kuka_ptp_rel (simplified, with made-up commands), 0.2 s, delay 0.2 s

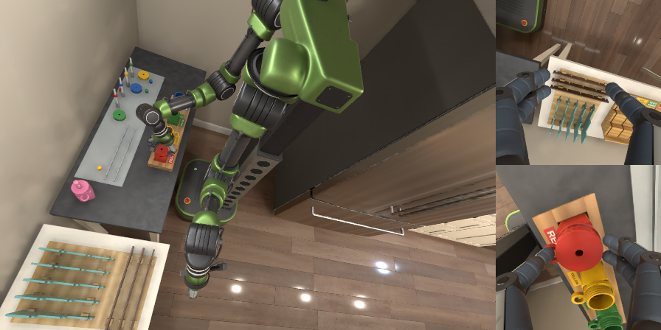R joints -45 13 79 34 -109 65, 350 125 958, 4 -1 -100, 97 -24 4, 61, tips 0 -40 146, 12 38 147, -12 38 147. L joints 81 5 129 -14 -96 -165, 117 632 1191, 0 0 -100, -22 97 0, 70, tips 0 44 146, 12 -43 147, -12 -43 147. Torso joints 828. Base. Camera 213 655 2012, -24 -46 -85, -94 -13 33

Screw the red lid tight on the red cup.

R: PTP_REL {A1 0.10, A2 0.00, A3 -0.09, A4 0.12, A5 0.17, A6 0.20}
R: GRIP(39.8)
R: SET_thumb({thumb_x 0.0, thumb_y 2.4, thumb_z 0.0})
R: SET_index({index_x 0.0, index_y -2.7, index_z 0.0})
R: SET_middle({middle_x 0.0, middle_y -2.7, middle_z 0.0})
L: GRIP(70.1)
